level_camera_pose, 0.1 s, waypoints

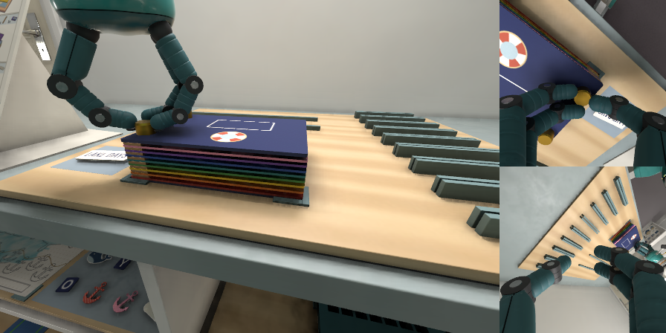R 449 -120 241, -59 80 8, -68 -44 -59, 27, tips 0 -23 145, 12 22 146, -12 21 146. L -110 56 215, 1 100 0, -93 1 -37, 7, tips 0 15 129, 12 -14 131, -12 -5 129. Base. Head 13 25. Camera 896, 0 42 91, 100 0 0
R612470310441580508432456441027t500500500i500500500m500500500 L473514304501600500407501463007t500500500i500500500m500500500 B500500500 E500500

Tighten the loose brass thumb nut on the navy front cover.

R612470310440580508433456441027 L473515303501600500408500462013t500503500i500497500m500497500 E501499
